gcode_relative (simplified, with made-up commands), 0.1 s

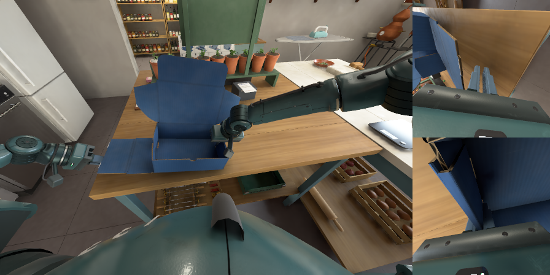R 501 -1 37, 33 27 -91, -26 95 18, 9. L 365 389 35, 36 -59 -72, -5 76 -65, 8. Base. Head 6 46. Camera 110 8 472, 69 7 -72, 10 -99 0

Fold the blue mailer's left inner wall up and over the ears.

T1 G91 G1 X-0.1 Y1.4 Z-1.1 A-2.0 B-0.7 C0.0 S0.0
T2 G91 G1 X1.2 Y-3.7 Z10.9 A-1.3 B-0.7 C-0.4 S16.3
